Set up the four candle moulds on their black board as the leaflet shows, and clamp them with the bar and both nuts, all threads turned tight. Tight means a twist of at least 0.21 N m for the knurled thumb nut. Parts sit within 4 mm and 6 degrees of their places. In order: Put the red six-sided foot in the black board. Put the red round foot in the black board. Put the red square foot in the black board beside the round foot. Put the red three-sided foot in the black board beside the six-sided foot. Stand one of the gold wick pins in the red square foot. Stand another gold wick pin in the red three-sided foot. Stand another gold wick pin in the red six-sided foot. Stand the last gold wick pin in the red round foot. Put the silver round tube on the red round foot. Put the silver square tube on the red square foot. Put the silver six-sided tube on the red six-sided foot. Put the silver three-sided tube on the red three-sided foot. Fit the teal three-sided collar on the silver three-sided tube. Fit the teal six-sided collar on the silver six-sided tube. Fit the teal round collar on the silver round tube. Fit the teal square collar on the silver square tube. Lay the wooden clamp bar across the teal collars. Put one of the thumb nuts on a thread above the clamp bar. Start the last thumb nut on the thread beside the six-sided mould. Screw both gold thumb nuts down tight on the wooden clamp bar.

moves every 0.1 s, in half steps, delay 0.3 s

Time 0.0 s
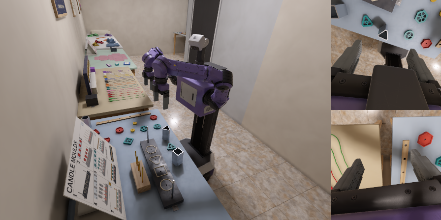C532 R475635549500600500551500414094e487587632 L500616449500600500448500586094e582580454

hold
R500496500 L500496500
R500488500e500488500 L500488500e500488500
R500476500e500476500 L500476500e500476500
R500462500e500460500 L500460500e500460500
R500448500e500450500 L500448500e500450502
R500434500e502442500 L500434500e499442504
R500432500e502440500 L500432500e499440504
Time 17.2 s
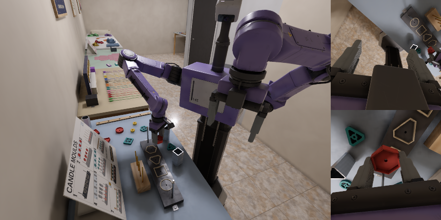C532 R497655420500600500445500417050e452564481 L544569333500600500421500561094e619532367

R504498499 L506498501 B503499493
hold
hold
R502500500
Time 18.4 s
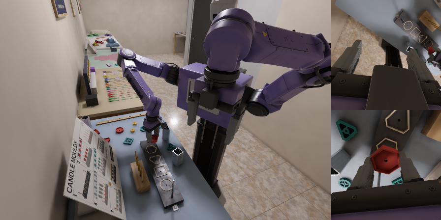C532 R491655422500600500439500420050e450564485 L533569332500600500425500566094e609532361

R484562511498504500500
R488568510
R493568507
R497560505
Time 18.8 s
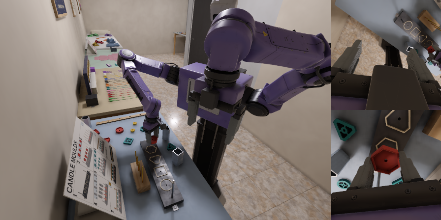C532 R490659422500600500439500421050e450565485 L533569332500600500425500566094e609532361

R498548500
R500532500500500500500
hold
hold
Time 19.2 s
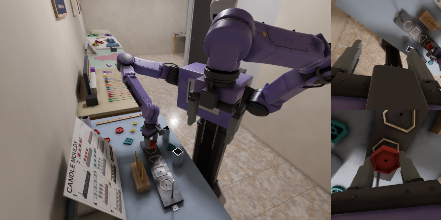C532 R488670424500600500438500422050e448571482 L533569332500600500425500566094e609532361

hold
hold
hold
R498504498
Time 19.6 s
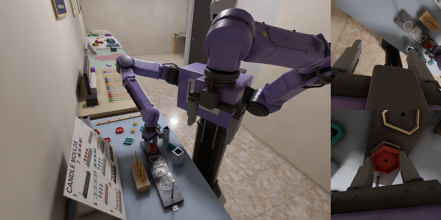C532 R488673424500600500438500422050e448572481 L533569332500600500425500566094e609532361

R498508498
R498512498
R498514500500500502500
R500514500
R500514500
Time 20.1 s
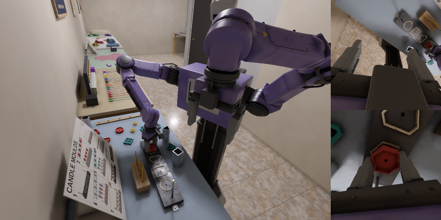C532 R488674423500600500438500422050e448572481 L533569332500600500425500566094e609532361

hold
hold
hold
R500502500500500500510
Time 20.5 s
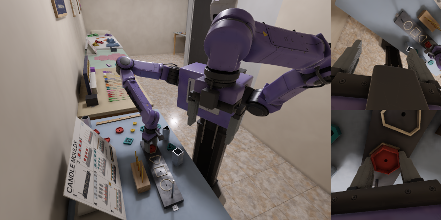C532 R488676423499600500438499422050e448573479 L533569332500600500425500566094e609532361

hold
R500500500
R500496500
R500478500
R500460500
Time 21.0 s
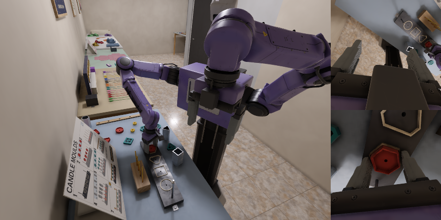C532 R488677423499600500438500422060e448573479 L533569332500600500425500566094e609532361

R496438499
R485426495
R463434486
R443452478
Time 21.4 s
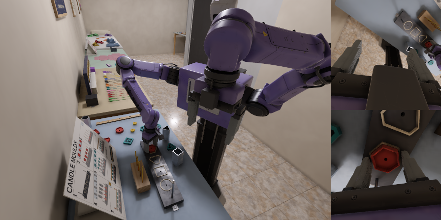C532 R488674423499600500438499422060e448572480 L533569332500600500425500566094e609532361

R422476471
R410494472500500500503
R405506491
R410514518
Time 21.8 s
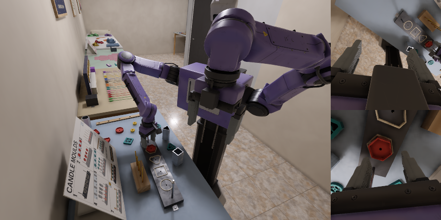C532 R484664422499600500438499422060e449567486 L533569332500600500425500566094e609532361

R413518556500500500500
R414520587500500500504
R416522607
R417522614
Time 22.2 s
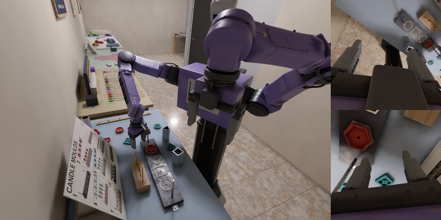C532 R469664419500600500438500422063e449568490 L533569332500600500425500566094e609532361

R417524616
R417524616502500500504e542576641
R420524618e556606640
R421524616e575640633
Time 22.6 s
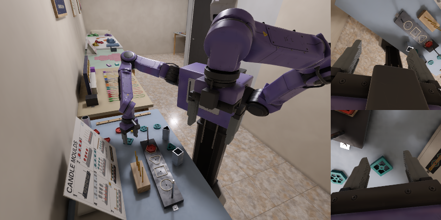C532 R456667434500600500438499422067e450572508 L533569332500600500425500566094e609532361

R423526613e586648615
R428526608e585626588
R440522594e567582559
R453516576502502500503e549548538
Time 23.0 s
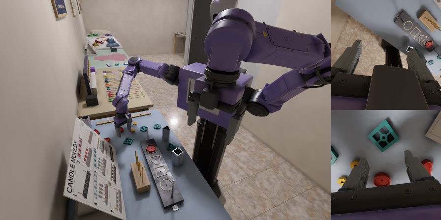C532 R443670452500600499438500422071e458587530 L533569332500600500425500566094e609532361

R468508550502502502500
hold
hold
hold
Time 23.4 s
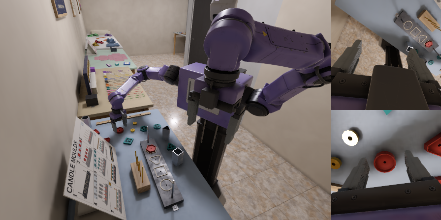C532 R433674467501600499438500422074e469603541 L533569332500600500425500566094e609532361

hold
hold
R500500500
hold
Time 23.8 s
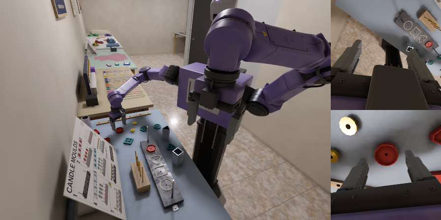C532 R431674470500600500437500422074e471604543 L533569332500600500425500566094e609532361

hold
R500516500
R498530498
R498540500
R498538500
R500526500
hold
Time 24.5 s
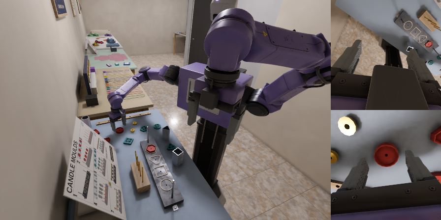C532 R431677470500600500437500422074e470604542 L533569332500600500425500566094e609532361

hold
hold
hold
R500500500500500500473
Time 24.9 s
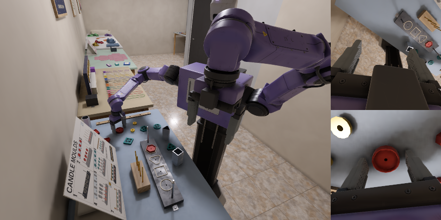C532 R430681470500600500437500422074e470604541 L533569332500600500425500566094e609532361

hold
hold
R500500500500500500494
hold
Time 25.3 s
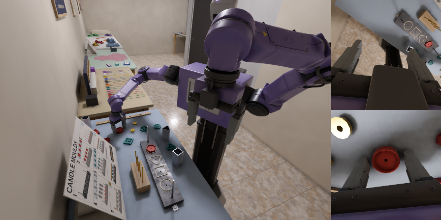C532 R430681470500600500437500422054e470604541 L533569332500600500425500566094e609532361

hold
R502480498
R503460495500502500500
R515442483500504500500
R528438464500508500500
R550440436500514500500
R568448413500520500500
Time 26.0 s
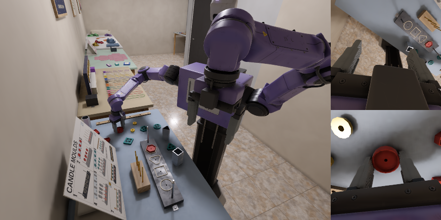C532 R431678470500600500437500422051e470604542 L533569332500600500425500566094e609532361

R581454396500526500500
R586456391500528500500
R588458391500530498500
R592458388500530498500
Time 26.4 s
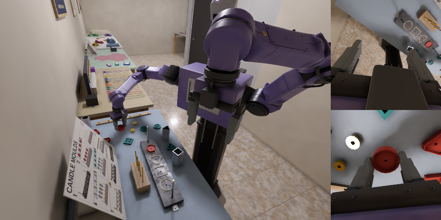C532 R437670462500600500433500426051e466600539 L533569332500600500425500566094e609532361

R597460385497530496500
R598460381498528498500
R598460381498528498500
R598460379498528498500
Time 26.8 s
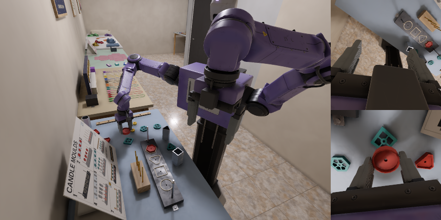C532 R449663445499600501422500437051e454577523 L533569332500600500425500566094e609532361

R598460381497528496500
R598458381497528496500
R597458381498528498500
R595460383498528498500
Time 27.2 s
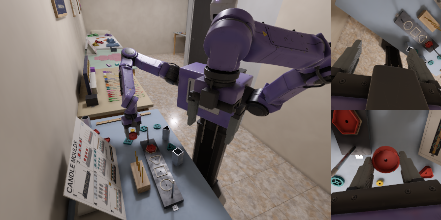C532 R463657427499600501413499450051e450565501 L533569332500600500425500566094e609532361

R586472393498526498500
R580488400498524498500
R576514403498524498500
R578538401498524498500
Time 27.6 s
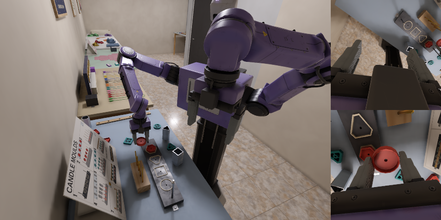C532 R478650409499600501407500464051e452560480 L533569332500600500425500566094e609532361

R583556396498526498500
R586566391498526498500
R588570391498526500500
R584570393498526500500
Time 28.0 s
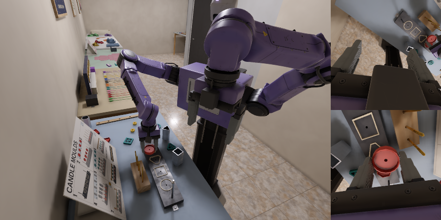C532 R490651394500600501403500476051e457561462 L533569332500600500425500566094e609532361

R573566408498522500500
R558562427496518499500
R538558453
R520554474
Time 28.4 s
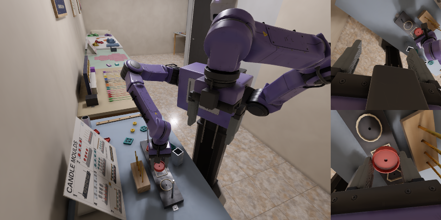C532 R504662375500600501400500492051e469572439 L533569332500600500425500566094e609532361

R508538488
R501522496
R500508498500500500500
hold
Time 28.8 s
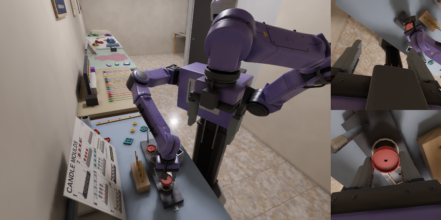C532 R510670368500600500400500498051e473578434 L533569332500600500425500566094e609532361

hold
hold
R500502500
R498506500
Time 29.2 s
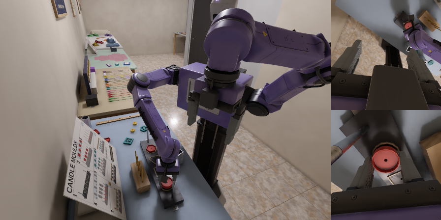C532 R510673368500600500400500498051e474580433 L533569332500600500425500566094e609532361

R498508500
R498512500
R500514500
R500516500
hold
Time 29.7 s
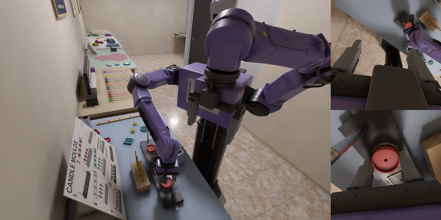C532 R510674368500600500400500498051e474581433 L533569332500600500425500566094e609532361

R500498500
hold
hold
hold
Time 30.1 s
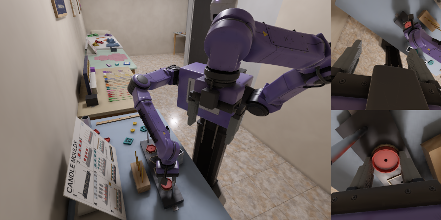C532 R510676367500600500400500498051e474582433 L533569332500600500425500566094e609532361

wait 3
R500500502500496500500
R500500502500492500500
R498502502
hold
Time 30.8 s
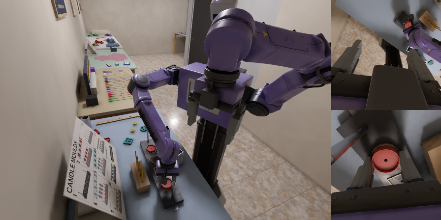C532 R510675367500600500400500498051e474581433 L533569332500600500425500566094e609532361

R500502502500506500500
R502500502500516502500
R502500502500516502500
R500500500
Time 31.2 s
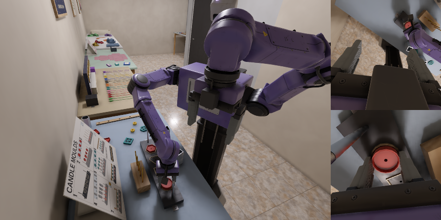C532 R510675368500600500400500495051e474581433 L533569332500600500425500566094e609532361

R500502500500500500500
R500506500500494500500
hold
R500504500500494500500
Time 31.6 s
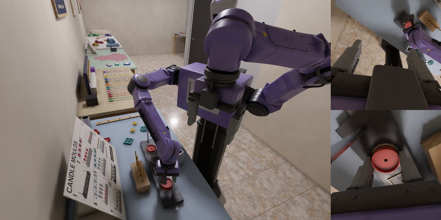C532 R510676368499600500400499501051e474581433 L533569332500600500425500566094e609532361

hold
hold
R498502502500500500500
hold
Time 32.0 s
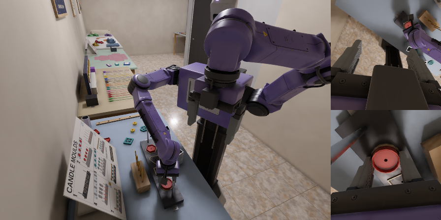C532 R510676368500600500400500499051e474582433 L533569332500600500425500566094e609532361

hold
R500500500500500500510
hold
hold
R500496500
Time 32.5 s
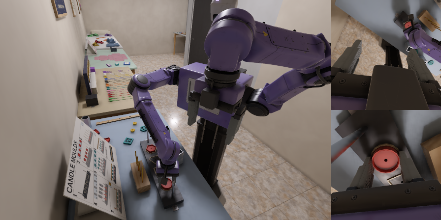C532 R510676368500600500400500498054e474582433 L533569332500600500425500566094e609532361

R498480502
R497462507
R487452521500496500500
R477452541500494500500
R459462568500488500500
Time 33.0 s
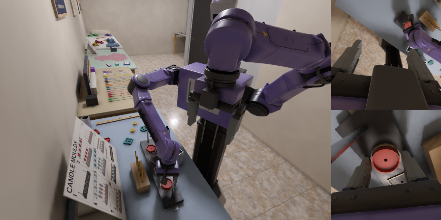C532 R510676368500600500400500498061e474581433 L533569332500600500425500566094e609532361

R446472593500484500500
R435480611500482500500
R429484623502480500503
R428484629502480500500
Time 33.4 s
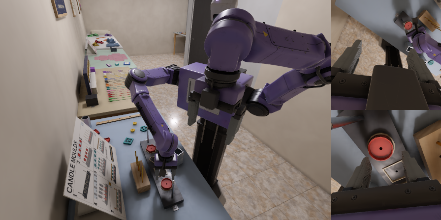C532 R507669373500600500400500495061e469576438 L533569332500600500425500566094e609532361

R426484629502480500500
R421484624502480500500
R413486617502480500500
R399486604502478500500
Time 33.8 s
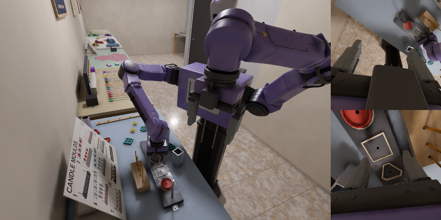C532 R496666391500600499401500485064e458570453 L533569332500600500425500566094e610532361

R388486591502478500503
R378486581502478500500
R373486576502478502500
R371486574502478502500
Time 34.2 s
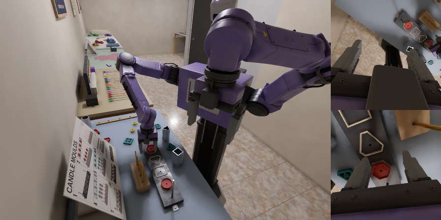C532 R483663409500600499403500475064e451566474 L533569332500600500425500566094e610532361

R369486574500478502500
R369486574500478500500
R369486574500478500503
R369490574502478502500
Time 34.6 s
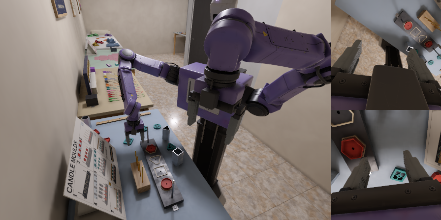C532 R464661421500600500407500463067e449565493 L533569332500600500425500566094e610532361

R369496572502478502500
R371510572502478502500
R371524572502478502500
R371536572502480502500
